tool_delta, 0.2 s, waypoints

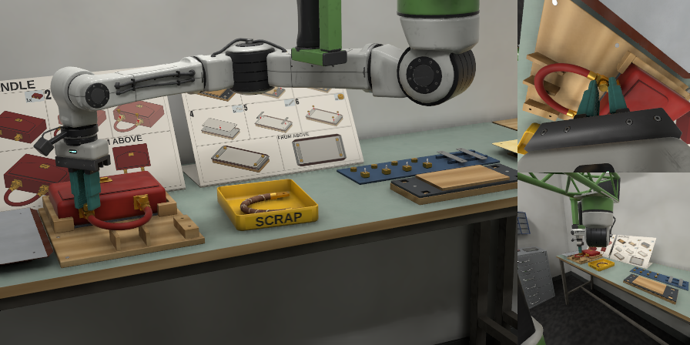R -353 504 1545, 0 100 0, -89 0 46, 20. Base. Camera 563, -1 28 96, 100 4 0

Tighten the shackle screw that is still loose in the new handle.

R500500497499500442500 B500500500
